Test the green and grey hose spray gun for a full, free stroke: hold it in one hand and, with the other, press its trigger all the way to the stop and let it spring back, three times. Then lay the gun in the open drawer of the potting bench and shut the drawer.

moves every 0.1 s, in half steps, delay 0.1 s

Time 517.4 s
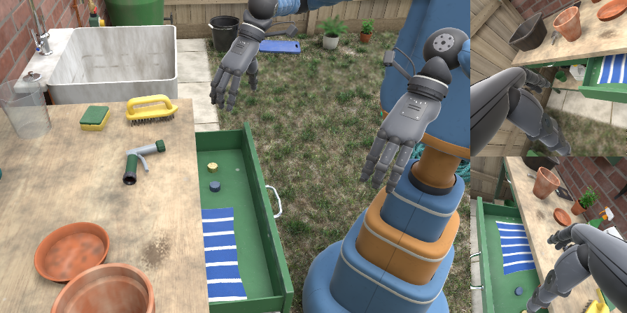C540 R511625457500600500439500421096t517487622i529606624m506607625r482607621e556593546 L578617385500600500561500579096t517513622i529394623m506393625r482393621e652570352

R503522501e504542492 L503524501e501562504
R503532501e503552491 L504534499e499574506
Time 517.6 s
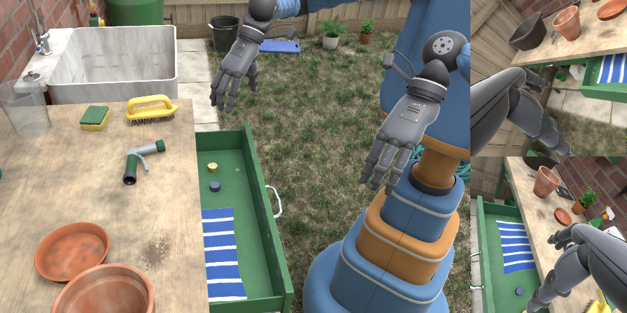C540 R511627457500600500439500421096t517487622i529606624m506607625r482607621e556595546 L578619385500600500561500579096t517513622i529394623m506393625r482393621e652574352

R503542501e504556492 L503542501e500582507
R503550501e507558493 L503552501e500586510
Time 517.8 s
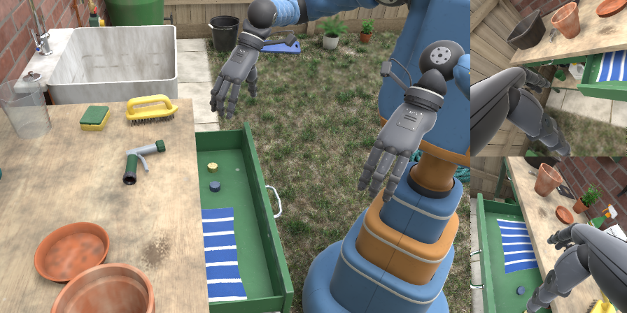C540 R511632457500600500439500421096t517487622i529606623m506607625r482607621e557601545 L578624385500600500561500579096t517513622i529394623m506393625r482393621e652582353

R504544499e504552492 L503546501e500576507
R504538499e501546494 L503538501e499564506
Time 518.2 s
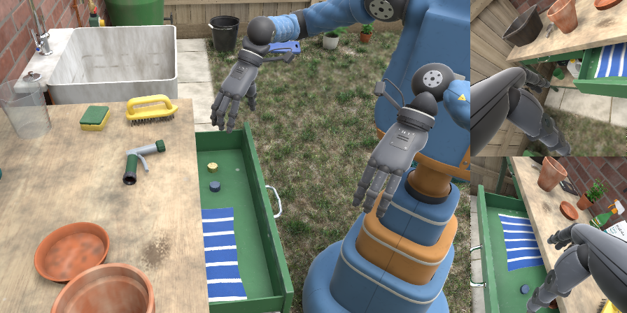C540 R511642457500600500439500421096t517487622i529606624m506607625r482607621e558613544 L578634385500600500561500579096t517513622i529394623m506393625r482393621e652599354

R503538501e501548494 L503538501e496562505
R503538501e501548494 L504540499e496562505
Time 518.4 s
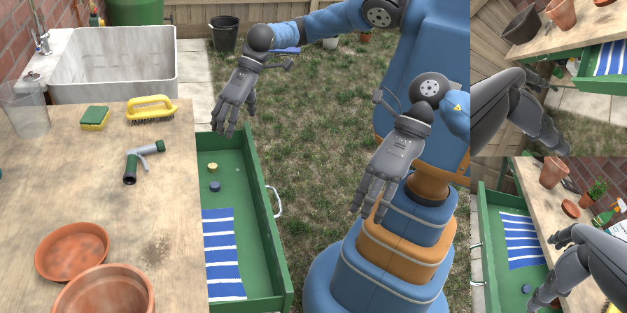C540 R511648457500600500439500421096t517487622i529606624m506607625r482607621e559621543 L578640385500600500561500579096t517513622i529394623m506393625r482393621e652610355

R503536501e500546493 L503538501e496562505
R503536501e501544494 L503536501e495560506
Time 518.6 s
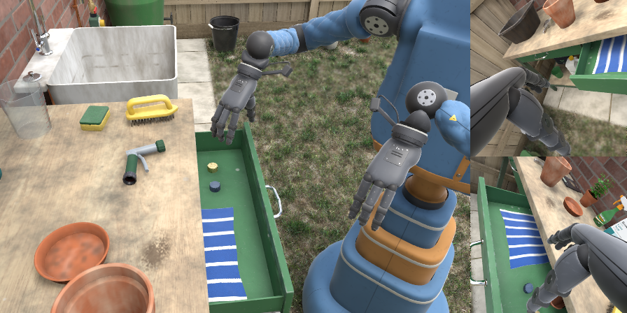C540 R511653457500600500439500421096t517487622i529606624m506607625r482607621e559626543 L578645385500600500561500579096t517513622i529394623m506393625r482393621e652617356

R503534501e501544494 L503534501e495558506
R503534501e501544494 L503536501e495560506
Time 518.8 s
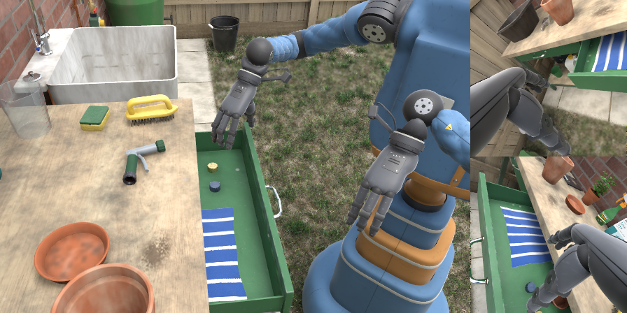C540 R511657457500600500439500421096t517487622i529606624m506607625r482607621e560631542 L578649385500600500561500579096t517513622i529394623m506393625r482393621e651623356

R503536501e501546494 L504538502e496564508
R503536501e503546493 L503536501e494564509
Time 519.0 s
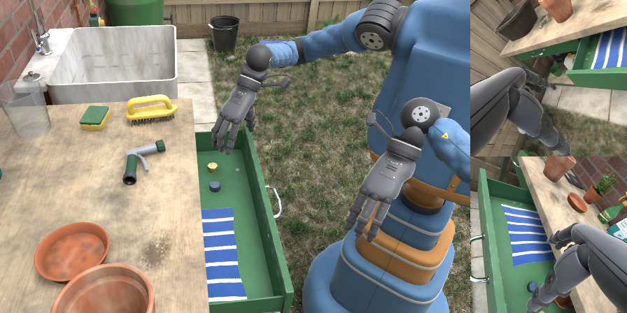C540 R511660457500600500439500421096t517487622i529606624m506607625r482607621e560633542 L578652385500600500561500579096t517513622i529394623m506393625r482393621e651627357

R503532501e500546493 L503534501e492552503
R504524502e497544492 L503526501e487534492
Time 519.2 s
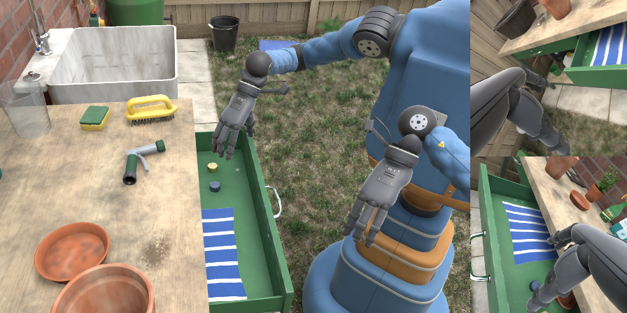C540 R511665457500600500439500421096t517487622i529606624m506607625r482607621e561641541 L578658385500600500561500579096t517513622i529394623m506393625r482393621e650636358

R504514502e498532494 L503514501e490516490
R503502501e499512496 L504502502
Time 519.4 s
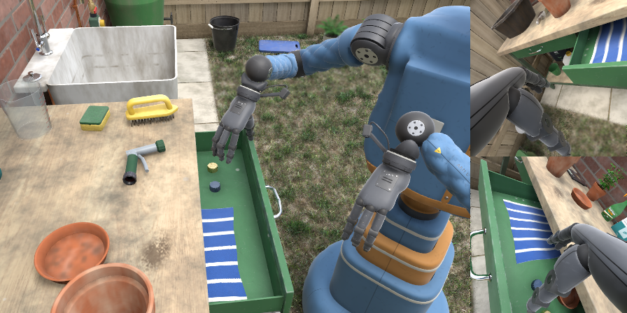C540 R511668457500600500439500421096t517487622i529606623m506607625r482607621e561645540 L578660385501600500561500579096t517513622i529394623m506393625r482393621e649639356

hold
hold
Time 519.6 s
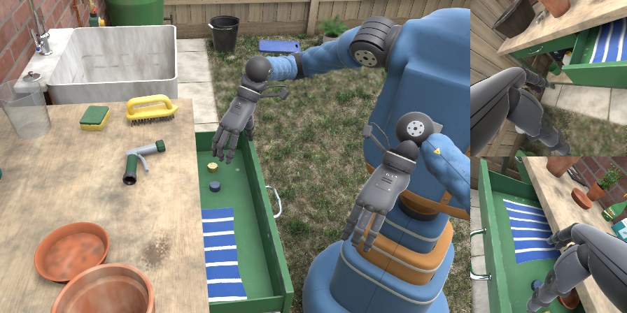C540 R511667457500600500439500421096t517487622i529606624m506607625r482607621e561646540 L578659385500600500561500579096t517513622i529394623m506393625r482393621e649638356

L502500499
hold
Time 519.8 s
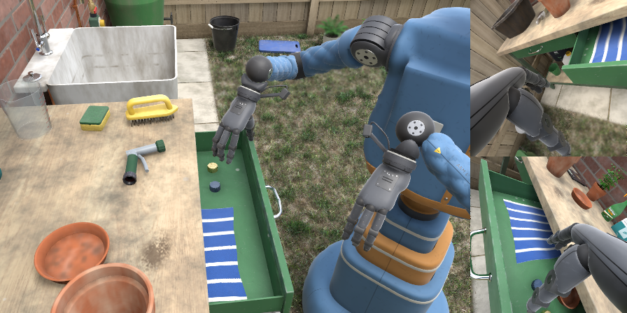C540 R511667457500600500439500421096t517487622i529606623m506607625r482607621e561645540 L578659385500600500561500579096t517513622i529394623m506393625r482393621e649638356

hold
Rr500497501
Rr502477499
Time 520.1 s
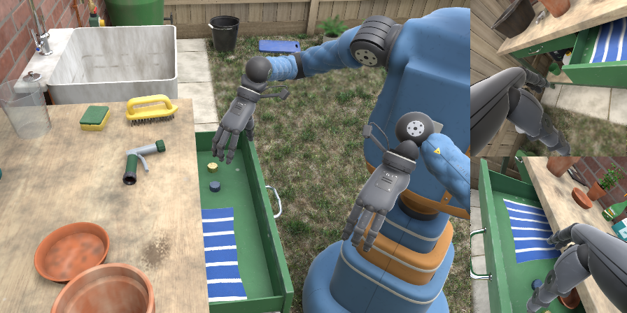C540 R511667457500600500439500421096t517487622i529606624m506607625r482607621e561645540 L578659385500600500561500579096t517513622i529394623m506393625r482393621e649638356

Rr505443481
Rr505439456
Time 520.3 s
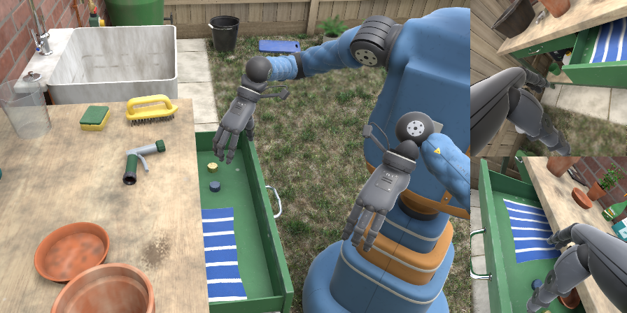C540 R511667457500600500439500421096t517487622i529606624m506607625r483593622e561645540 L578659385500600500561500579096t517513622i529394623m506393625r482393621e649638356

Rr503459450
hold
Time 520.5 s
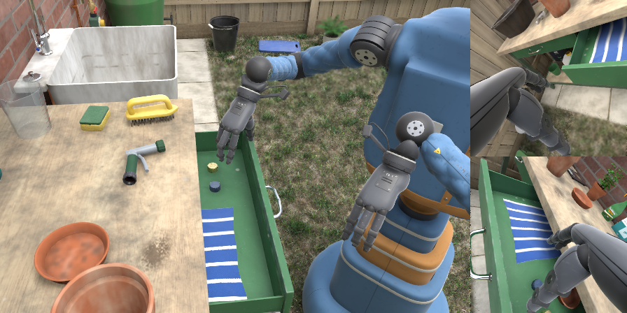C540 R511667457500600500439500421096t517487622i529606624m506607625r487545593e561645540 L578659385500600500561500579096t517513622i529394623m506393625r482393621e649638356

hold
Rr500500494
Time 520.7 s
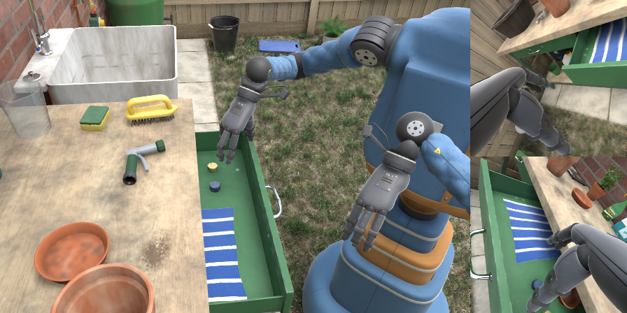C540 R511667457500600500439500421096t517487622i529606624m506607625r487540571e561645540 L578659385500600500561500579096t517513622i529394623m506393625r482393621e649638356

R500496500500502500500t500504501i500497501m500496500
R493494500500512500500t500509502i499491501m500491500
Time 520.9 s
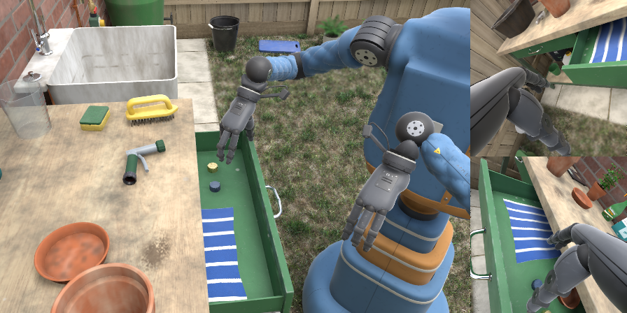C540 R511667457500600500439500421096t517487622i529606624m506607625r487540569e561645540 L578659385500600500561500579096t517513622i529394623m506393625r482393621e649638356

R483490500500522500500t500511501i499489501m500488500r500500499
R473488499501530502500t500512501i499488500m500488500
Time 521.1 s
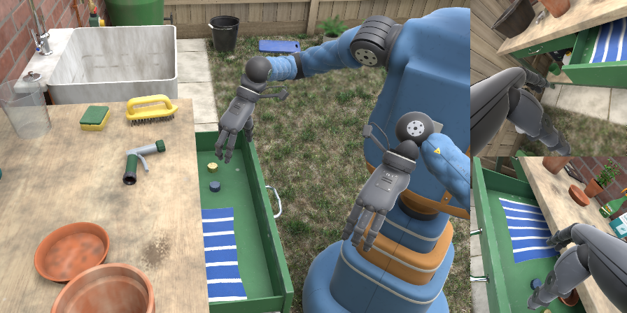C540 R508667457500600500432500427087t517495624i528597625m506599625r487540567e559645539 L578659385500600500561500579096t517513622i529394623m506393625r482393621e649638356

R468486500501534502500t500512500i499489500m500488500
R468486500500536500500t500512500i499488500m500488500
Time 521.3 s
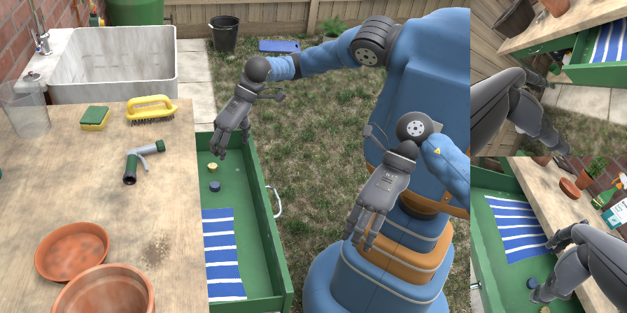C540 R506666457500600501425500434077t517500624i528592625m506594625r487540567e558645538 L578659385500600500561500579096t517513622i529394623m506393625r482393621e649638356

R468486500500536500500t500502500i500499500m500499500
R468486500501536502500t500514500i500493500m500494500r500500498
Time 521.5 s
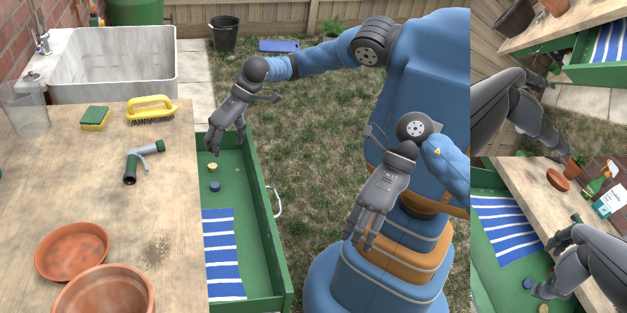C540 R502665457501600501417501445062t517507624i527585625m506586625r487540567e555645537 L578659385500600500561500579096t517513622i529394623m506393625r482393621e649638356

R470486499501536502500t500502500i500497500m500497500r500500499
R470486499500536500500t500503500m500495500
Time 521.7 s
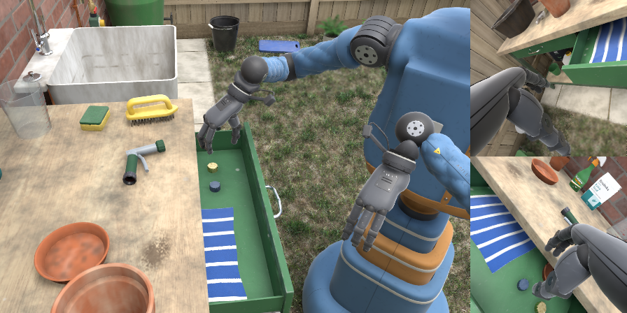C540 R498664457500600501410501457058t517511624i527584625m506586625r487540566e552644534 L578659385500600500561500579096t517513622i529394623m506393625r482393621e649638356

R468486500500534500500t500507499i500495500m500495499
R467486498500534500500t500499500i500499500m500499500r500500501
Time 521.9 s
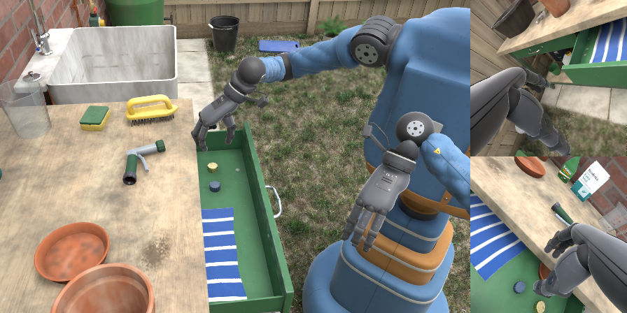C540 R493662457501600501404501473053t517512624i527582625m506582625r487540566e547642531 L578659385500600500561500579096t517513622i529394623m506393625r482393621e649638356

R467486498500536500500t500499500
R468486500501536502500i500502500
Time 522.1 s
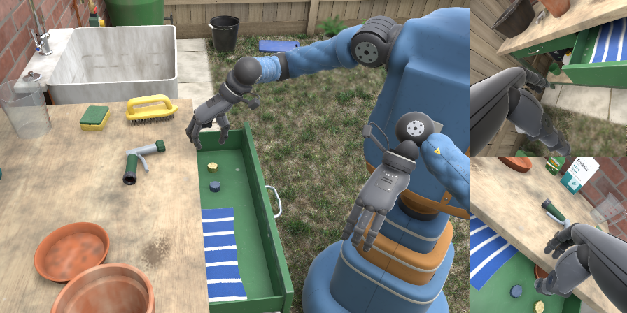C540 R490661457501600501401501483050t517514624i527580625m506581624r487540566e545641529 L578659385500600500561500579096t517513622i529394623m506393625r482393621e649638356

R468486500501536502500
R470486499500536500500e467482469
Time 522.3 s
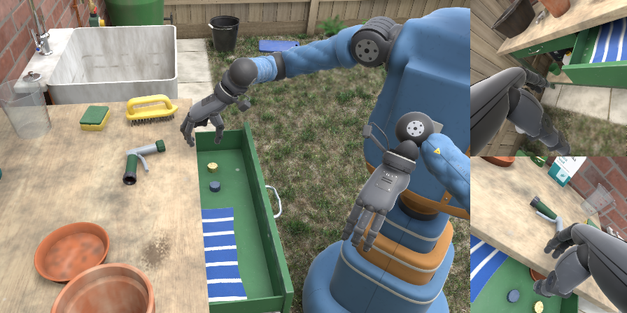C540 R486660457501600501400501497053t517512624i527581625m506582625r487540567e541639526 L578659385500600500561500579096t517513622i529394623m506393625r482393621e649638356

R468486500500536500500
R468486500501534502500
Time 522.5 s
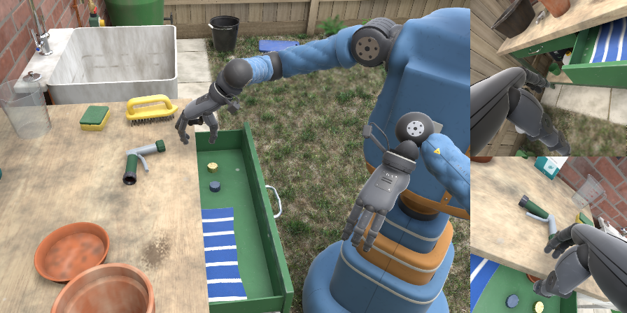C540 R482659456501600501401501511054t517512624i527582625m506582625r487540567e537637523 L578660385500600500561500579096t517513622i529394623m506393625r482393621e649638356

R468486500501534502500
R470486499500536500500
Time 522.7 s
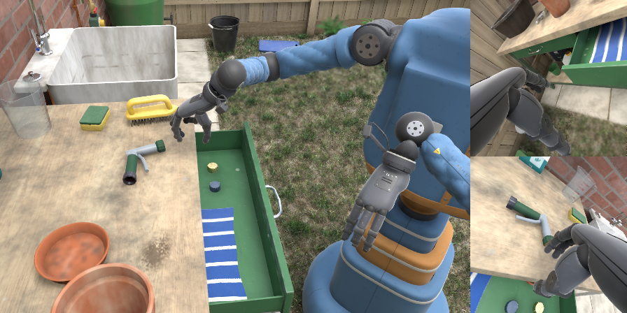C540 R479658456501600501403501524054t517512624i527582625m506582625r487540567e534636519 L578659385500600500561500579096t517513622i529394623m506393625r482393621e649638356

R470486499500536500500
R468486500501536502500e479494451
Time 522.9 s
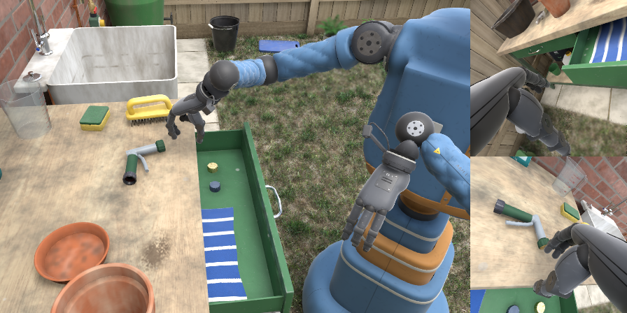C540 R475656456501600501408501538054t517511624i527582625m506582625r487540567e532636513 L578659385500600500561500579096t517513622i529394623m506393625r482393621e649638356

R470486499501534502500e476476461
R469486497500534500500e469452473
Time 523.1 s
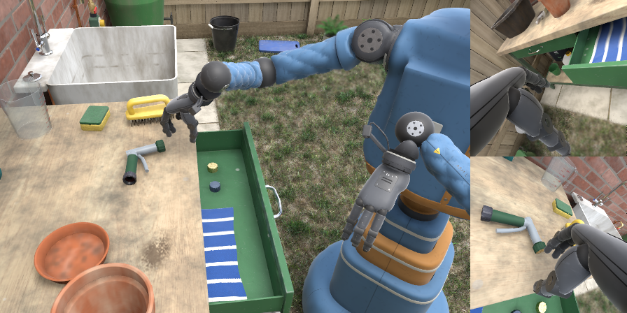C540 R470655456502600501415501553054t517511624i527582625m506582625r487540567e528634506 L578659385500600500561500579096t517513622i529394623m506393625r482393621e649638356

R468486500498536501500e468438478
R470486502499536503500e472440473
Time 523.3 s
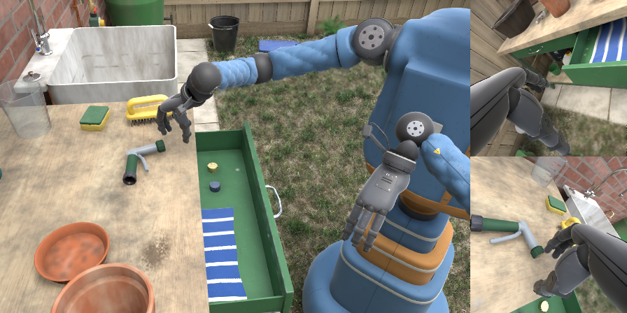C540 R467654456502600501421501562054t517511624i527582625m506582625r487540567e526630505 L578660385500600500561500579096t517513622i529394623m506393625r482393621e649639356

R470484502501536502500e476444465
R468486500500536500500e479450459
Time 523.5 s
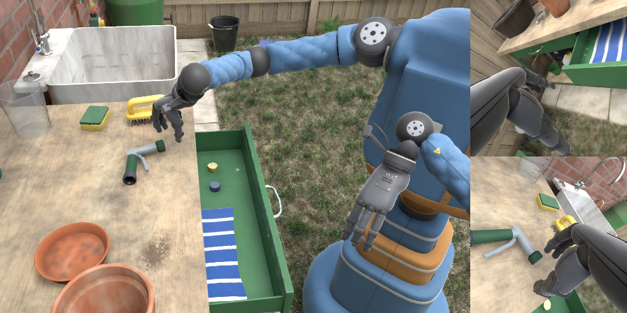C540 R462653456501600501434500575054t517511624i527582625m506582625r487540567e522620501 L578659385500600500561500579096t517513622i529394623m506393625r482393621e649638356

R468486500500534500500e482456452
R470486499500534500500e485464447
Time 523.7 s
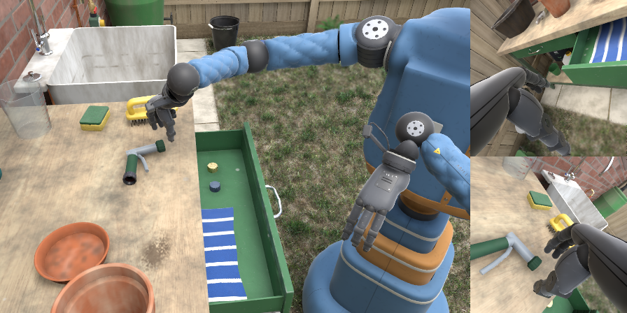C540 R459652456502600501442500581054t517511624i527582625m506582625r487540567e521618499 L578660385500600500561500579096t517513622i529394623m506393625r482393621e649638356

R472484498501532502500e489470442
R477486499501526502500e495482447
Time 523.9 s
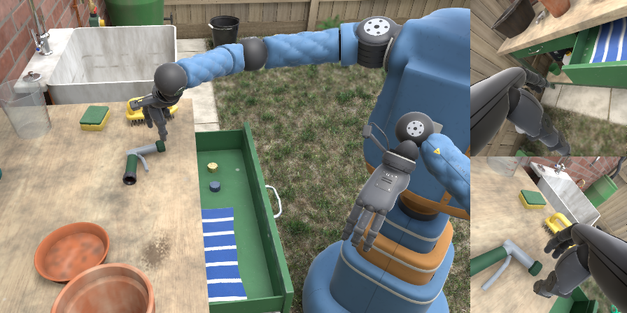C540 R456651456502600501453500588054t517511624i527582625m506582625r487540567e519613493 L578660385500600500561500579096t517513622i529394623m506393625r482393621e649639356

R486488500499518503500e497488461
R496494501499510503500
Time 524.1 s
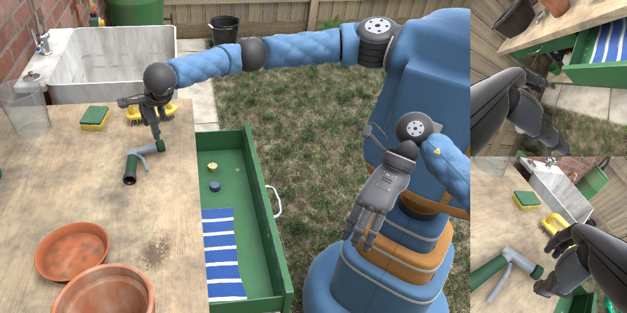C540 R453650456502600501461500592054t517511624i527582625m506582625r487540567e518611488 L578659385500600500561500579096t517513622i529394623m506393625r482393621e649638356

R503496501500502500500
hold
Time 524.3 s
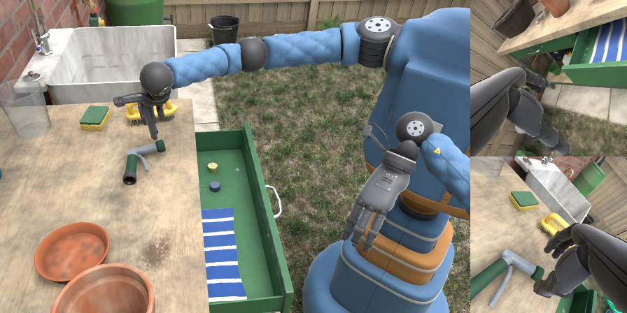C540 R452649456501600501464500593054t517511624i527582625m506582625r487540567e518610486 L578659385500600500561500579096t517513622i529394623m506393625r482393621e649638356

hold
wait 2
R504496502
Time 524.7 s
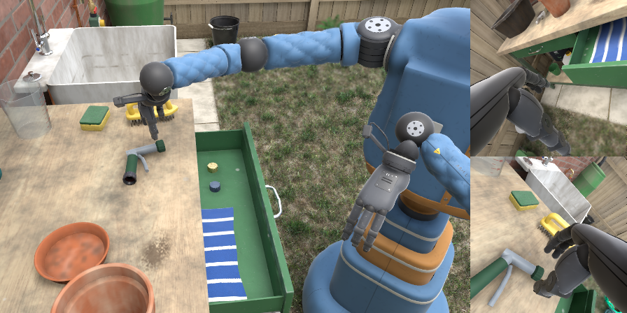C540 R452649456502600501464500593054t517511624i527582625m506582625r487540567e518610485 L578659385500600500561500579096t517513622i529394623m506393625r482393621e649638356

R506494501
R506494501
hold
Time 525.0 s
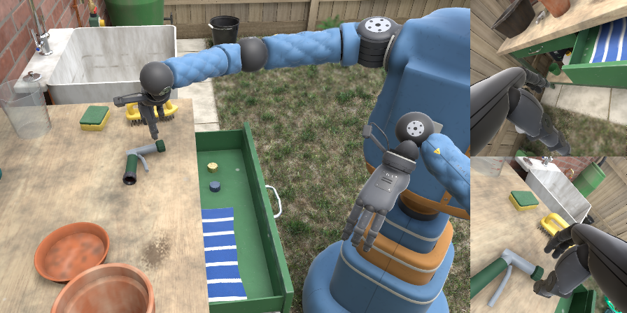C540 R453649456502600501464500593054t517511624i527582625m506582625r487540567e518610486 L578659385500600500561500579096t517513622i529394623m506393625r482393621e649638356

hold
R490520510t500503500i500497500m500497500
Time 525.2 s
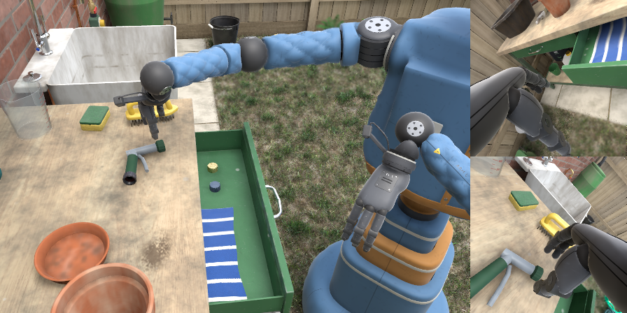C540 R453649456502600501464500593054t517511624i527582625m506582625r487540567e518610486 L578659385500600500561500579096t517513622i529394623m506393625r482393621e649638356

R477546516t500504500i500498500m500498500
R477564516t501517498i499492499m500492498r500500498
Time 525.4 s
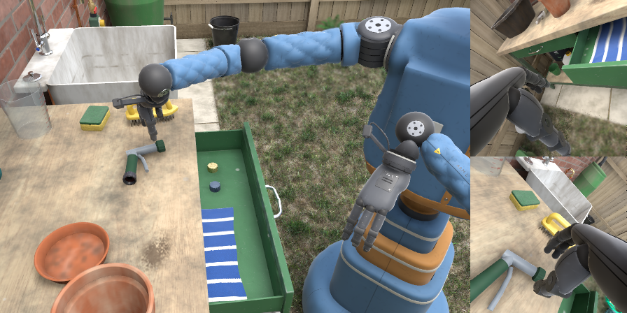C540 R450655458502600501464500593051t517513624i527580625m506580625r487540567e518612485 L578659385500600500561500579096t517513622i529394623m506393625r482393621e649638356

R484566511t500503500i500497500m500497500r500501500
R495558506t501512498i499493499m500493499r500500499
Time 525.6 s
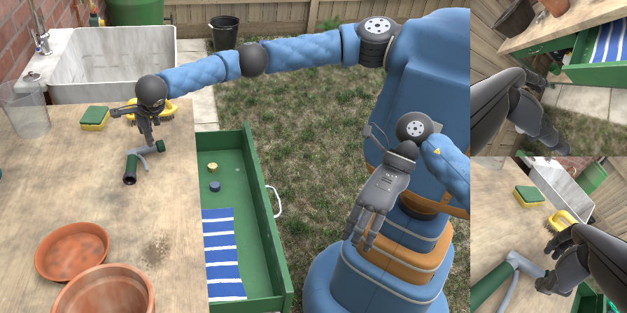C540 R448661459502600501464500593040t517520623i526577624m506577624r487540566e519613484 L578660385500600500561500579096t517513622i529394623m506393625r482393621e649638356

R501544502t499494500i500501500m500501501r500500501
R503522501
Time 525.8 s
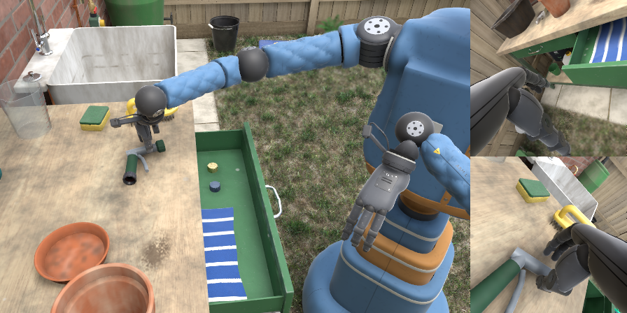C540 R447668459502600501464500593034t518523623i526574624m506575624r487540566e519617482 L578659385500600500561500579096t517513622i529394623m506393625r482393621e649638356

R504504502t499493501
hold
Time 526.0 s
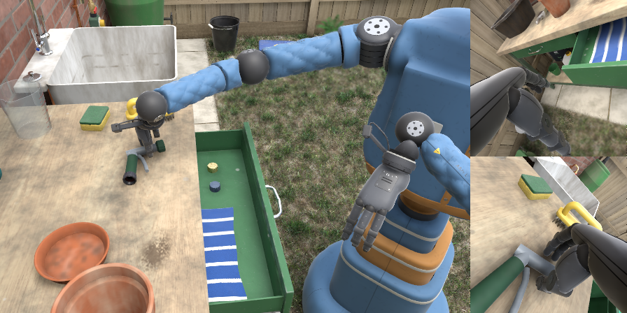C540 R447669459502600501464500593042t517518623i526576624m506577624r487540567e519617482 L578659385500600500561500579096t517513622i529394623m506393625r482393621e649638356

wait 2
Rt500504500i500498500m500497500
Rt500506500i500496500m500495500
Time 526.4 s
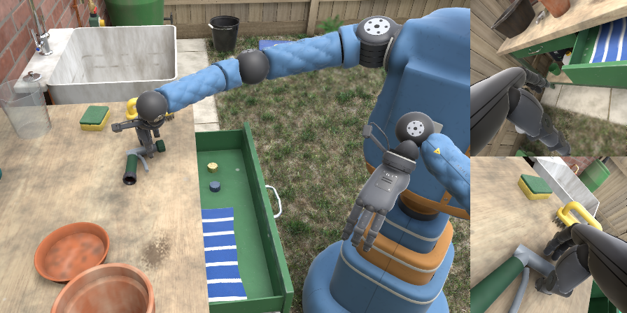C540 R447669459502600501464500593044t516516624i526577624m506577625r487540567e520617482 L578659385500600500561500579096t517513622i529394623m506393625r482393621e649638356

Rt500506500m500495500
Rt500505500i500496500m500495500
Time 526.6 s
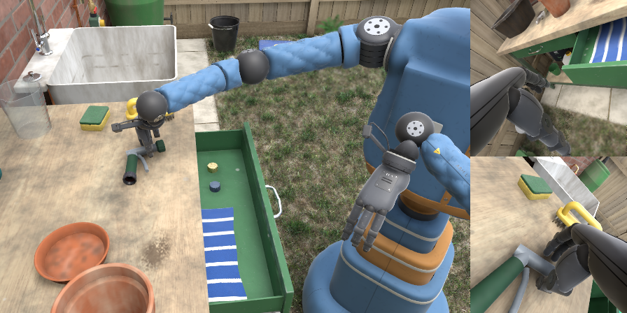C540 R447669459502600501464500593036t516521624i526573624m506573625r487540567e520617482 L578659385500600500561500579096t517513622i529394623m506393625r482393621e649638356

Rt500504500i500496500m500495500
Rt500504500i500496500m500495500
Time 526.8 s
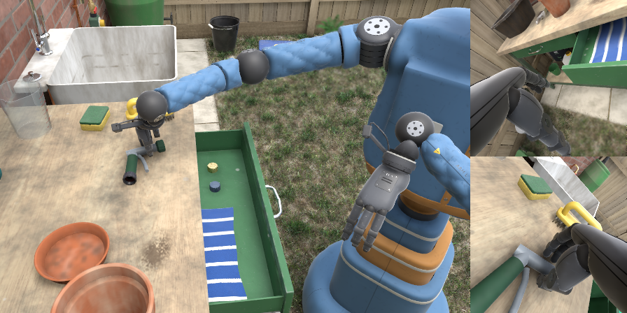C540 R447669459502600501464500593032t516523624i526572624m506571625r487540567e520617482 L578659385500600500561500579096t517513622i529394623m506393625r482393621e649638356

Rt500504500i500496500m500495500
Rt500504500i500496500m500495500
